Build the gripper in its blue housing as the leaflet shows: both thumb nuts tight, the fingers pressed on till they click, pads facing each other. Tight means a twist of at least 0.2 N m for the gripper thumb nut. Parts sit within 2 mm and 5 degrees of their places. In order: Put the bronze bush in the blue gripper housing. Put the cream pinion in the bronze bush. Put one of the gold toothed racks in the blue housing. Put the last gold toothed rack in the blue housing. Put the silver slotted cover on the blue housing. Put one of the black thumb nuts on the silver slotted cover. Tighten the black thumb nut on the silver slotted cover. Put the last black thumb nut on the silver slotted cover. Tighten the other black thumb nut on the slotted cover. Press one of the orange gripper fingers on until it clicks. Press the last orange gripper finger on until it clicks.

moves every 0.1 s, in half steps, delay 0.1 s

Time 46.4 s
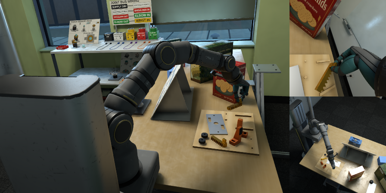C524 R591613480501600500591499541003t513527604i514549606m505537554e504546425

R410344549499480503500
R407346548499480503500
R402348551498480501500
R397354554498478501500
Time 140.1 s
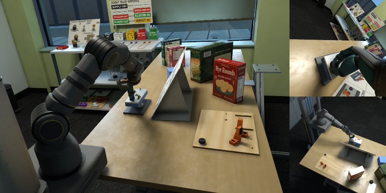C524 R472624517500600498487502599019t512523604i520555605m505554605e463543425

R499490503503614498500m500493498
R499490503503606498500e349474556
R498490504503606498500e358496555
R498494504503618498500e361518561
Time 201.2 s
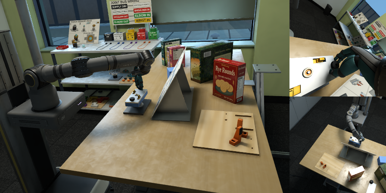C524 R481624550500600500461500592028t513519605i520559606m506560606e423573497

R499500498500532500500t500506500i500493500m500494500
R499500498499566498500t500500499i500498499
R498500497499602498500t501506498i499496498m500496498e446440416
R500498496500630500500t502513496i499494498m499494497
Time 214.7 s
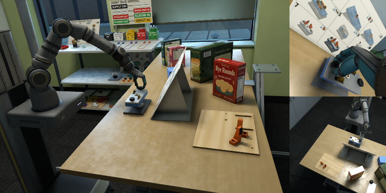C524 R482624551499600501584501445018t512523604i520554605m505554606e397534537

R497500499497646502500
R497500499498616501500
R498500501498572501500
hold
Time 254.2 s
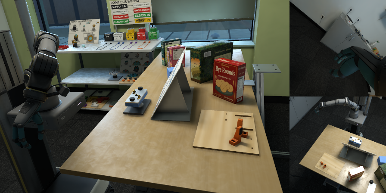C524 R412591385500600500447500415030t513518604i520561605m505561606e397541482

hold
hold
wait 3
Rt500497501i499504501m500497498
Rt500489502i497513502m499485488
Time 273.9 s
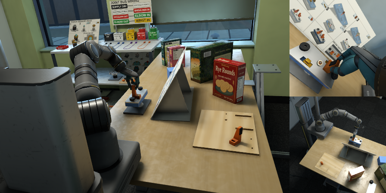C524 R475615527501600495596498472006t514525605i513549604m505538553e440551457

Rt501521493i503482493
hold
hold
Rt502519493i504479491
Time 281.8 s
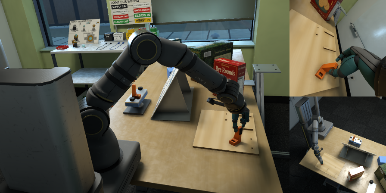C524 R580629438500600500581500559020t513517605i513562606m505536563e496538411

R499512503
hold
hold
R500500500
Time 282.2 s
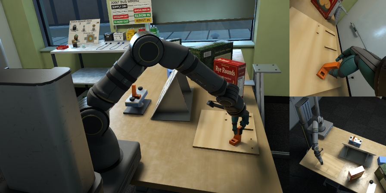C524 R580631439500600500581500559020t513517605i513562606m505536563e498539410

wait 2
Rt500507500i500494500
hold
Ri500494500
Rt500505500i500494500
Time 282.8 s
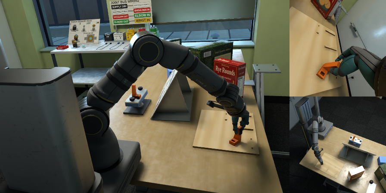C524 R580632438500600500581500559012t513522605i513557606m505536563e498539410

Rt500505500i500494500
Rt499505500i500494500
Rt500502499i500497499
Rt500509497i501491497m500500499
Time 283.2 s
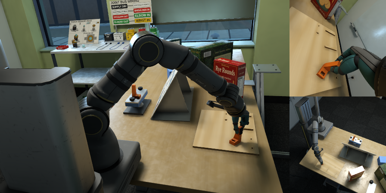C524 R580631438500600500581500559007t513525605i513553606m505536563e498539410

Rt502517494i503484494m500500497
Rt502522492i503480492
Rm500500497
Rm500500497
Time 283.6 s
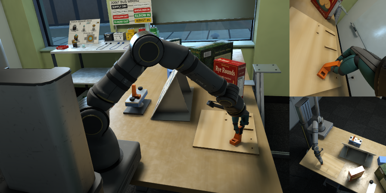C524 R580632438500600500581500559005t513527604i513551605m505537559e498539410

hold
Rm500500497
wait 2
R500484500t502519493m500500498
R499466503
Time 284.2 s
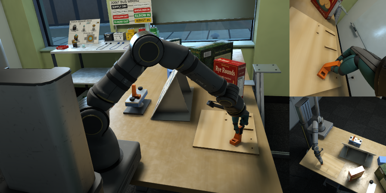C524 R580632438500600500581500559005t513527604i513551605m505537556e498539410

R494432513t502518494i503482493m500500498
R485404528i503483493m500501498
R472376553t502517494
R459362575500502500500
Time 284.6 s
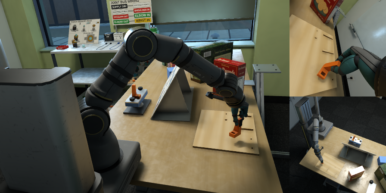C524 R579621441500600500581500559005t513527604i513551605m505537553e494535412

R451354592
R447352597
R446352599498504501500
R446352599
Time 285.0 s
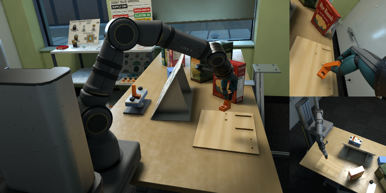C524 R571598455500600500581500558005t513526604i513551605m505538553e481528417

R441356602
R435362604500504500500
R424372609
R414382612500504500500
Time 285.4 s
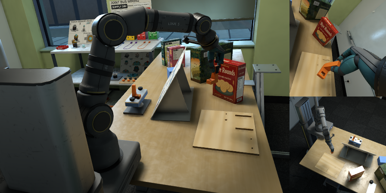C524 R560573473500600500583500556005t513526604i513551605m505538553e471524419

R405392616500504500500
R397402618
R389414621501504502500
R382428621501504502500i503484494
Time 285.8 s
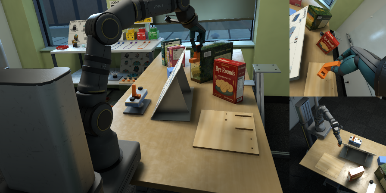C524 R547559489500600499583500555005t513526604i513551605m505538553e468524422

R371450618501504502500
R363472616500504500500
R356500609500504500500
R352520604500504500500
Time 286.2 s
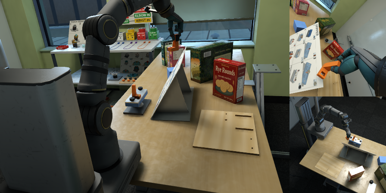C524 R527551508500600500585500553005t513527604i514551605m505538553e464526428

R350538596500504500500
R348550590500504500500
R346562582500504500500
R347574572
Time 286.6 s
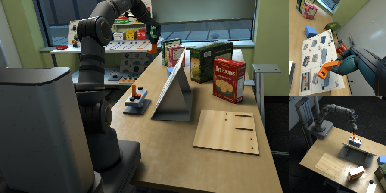C524 R503557523500600500586500551005t513527604i514551605m505538553e458528434

R349582563501504502500
R351590555
R358592548501504502500
R368590545
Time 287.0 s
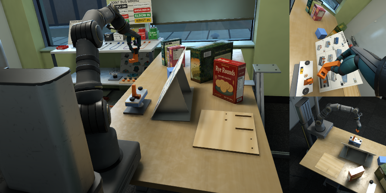C524 R479570533500600500587500549005t513527604i514551605m505538553e450531440

R392586534500502500500
R420578526
R453564515
R476546508
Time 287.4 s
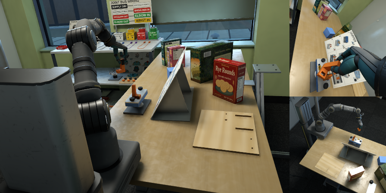C524 R462583539500600500588500548005t513527604i514551605m505538553e443536445

R492528503t503517494
hold
hold
hold
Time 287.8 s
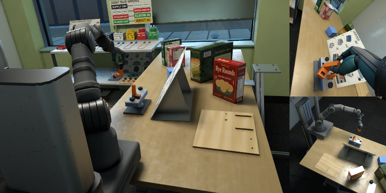C524 R460588540500600500588500548005t514526605i514551605m505538553e442537446

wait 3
R503498498
hold
hold
R503498498500502500500
hold
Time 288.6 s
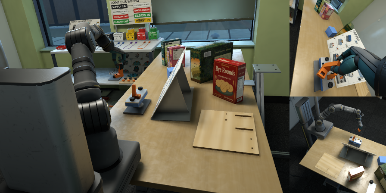C524 R460588539500600500588500548006t514526605i514551605m505538553e442537446

hold
R502500499
hold
B499505494
B497515483
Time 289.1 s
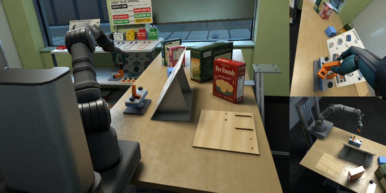C524 R460588539500600500588500547006t514526605i514551605m505538553e442537446

B495528470
B494539458
B493549447
B492557437
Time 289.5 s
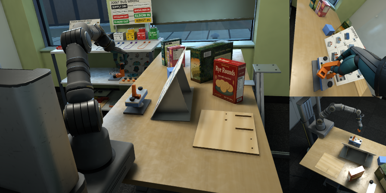C524 R462588539500600500592500539006t514526605i514551605m505538553e434537449

B491563430
B491567426
B491570424
B491570424
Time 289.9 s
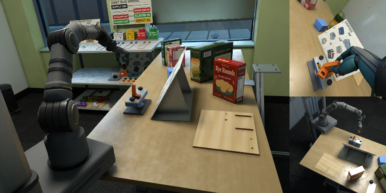C524 R465588538500600500597500523006t514526605i514551605m505538553e423537453

B492567426
B492562431
B492556438
B493548448
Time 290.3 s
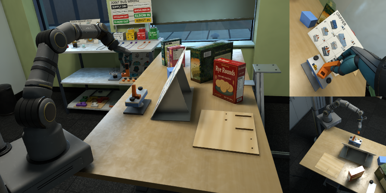C524 R469588537500600500600500502006t514526605i514551605m505538553e410537462

B494538459
B496527470
B498515483
B499509489
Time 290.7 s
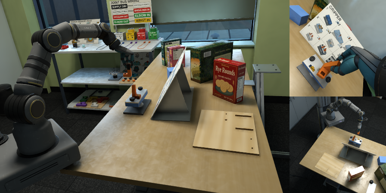C524 R471588536500600500599500489006t514526605i514551605m505538553e404537469

B500517481
B501532465
B502544453
B502544451
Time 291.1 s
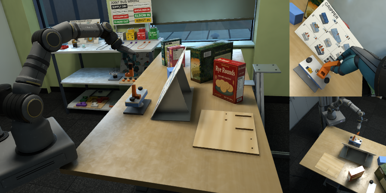C524 R474588535500600500599500483006t514526605i514551605m505538553e402537473

B502534461
B501518480
hold
hold
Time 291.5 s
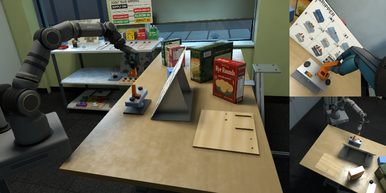C524 R477588537500600500596500473006t514526605i514551605m505538553e400537482

hold
hold
hold
hold
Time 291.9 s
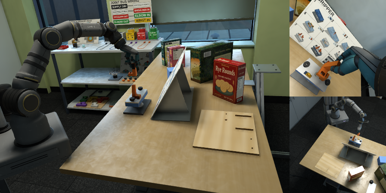C524 R477588536500600500596500473006t514526605i514551605m505538553e399537482

R504510500
R507526503
R514554508
R520576513
R523588514
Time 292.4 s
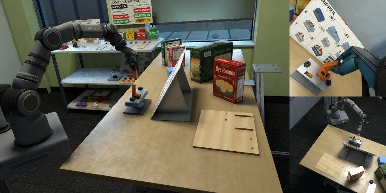C524 R478593537500600500596500473006t514526605i514551605m505538553e401539484

R522586512
R515568509
R509548504
R506526501
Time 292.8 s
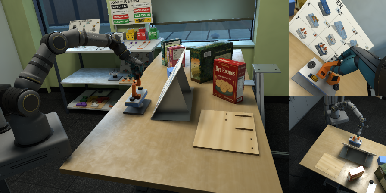C524 R481605539500600500596500473006t514526605i514551605m505538553e403543487

hold
hold
hold
hold
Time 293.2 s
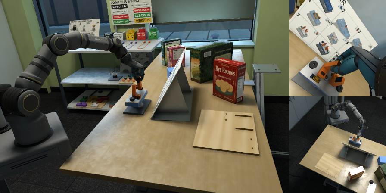C524 R482608539500600500596500473006t514526605i514551605m505538553e404545488

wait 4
R493502500502502499500
R487504498t504517494
R481506500502504496500
R481504500
hold
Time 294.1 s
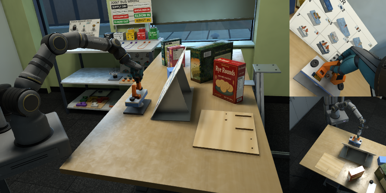C524 R480609540501600501596499472006t516526605i514551605m505538553e402544488

Rt500517494
R499500498
hold
hold
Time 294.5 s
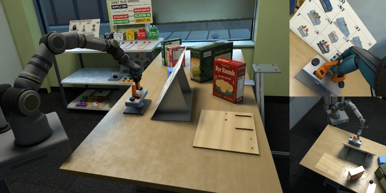C524 R479609540502600501596499471005t516526605i514551605m505538553e401543488

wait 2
R500502500
R500506500
R500508500t499517494
R501510497
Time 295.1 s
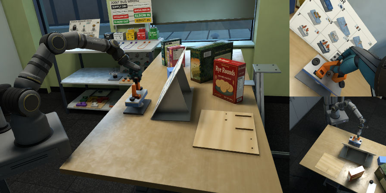C524 R478610540502600501596499471005t516526605i514551605m505538553e401543488

R501510497
R501512497
R501512497
R502498499
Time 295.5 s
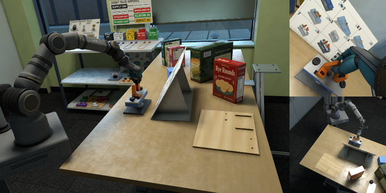C524 R479611540502600501596498471005t514527604i514552606m505538553e401543488

hold
R500496500
hold
hold
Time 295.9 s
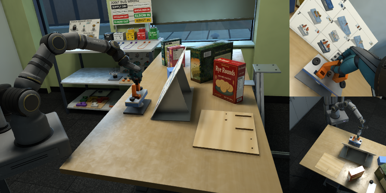C524 R479611540502600501596499471005t514528604i514552606m505538553e401543488

hold
R499500498
hold
R499502498
hold
